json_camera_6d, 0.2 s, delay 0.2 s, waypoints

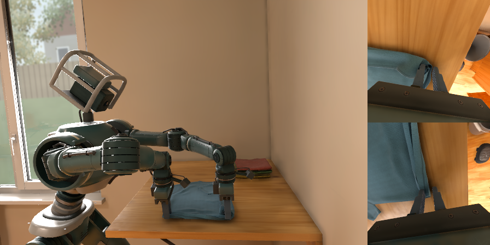R -59 327 992, 10 95 29, -14 31 -94, 20. L 153 315 952, 8 98 17, -14 18 -97, 20. Base. Camera 451, -6 -99 -11
{"right": {"position": [-0.059, 0.327, 0.992], "rotation": [0.985, -0.050, -0.165, -0.142, 0.307, -0.941], "gripper": 0.020}, "left": {"position": [0.153, 0.315, 0.952], "rotation": [0.987, -0.054, -0.151, -0.140, 0.176, -0.974], "gripper": 0.020}, "base": [0.000, 0.000, 0.000]}

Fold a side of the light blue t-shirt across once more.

{"right": {"position": [-0.060, 0.329, 0.981], "rotation": [0.985, -0.049, -0.165, -0.149, 0.237, -0.960], "gripper": 0.020}, "left": {"position": [0.153, 0.316, 0.945], "rotation": [0.987, -0.055, -0.151, -0.144, 0.113, -0.983], "gripper": 0.020}, "base": [0.000, 0.000, 0.000]}
